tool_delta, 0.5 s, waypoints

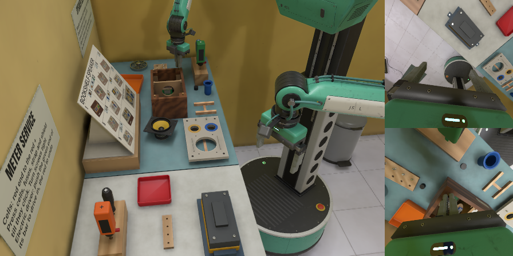R -78 815 1435, -1 100 0, 78 1 -63, 4. L 219 629 618, 0 100 0, -60 0 80, 110. Base. Camera 963, -1 65 76, 100 1 0

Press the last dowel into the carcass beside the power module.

R501500507499501500496 L500500500500500500500 B500500500
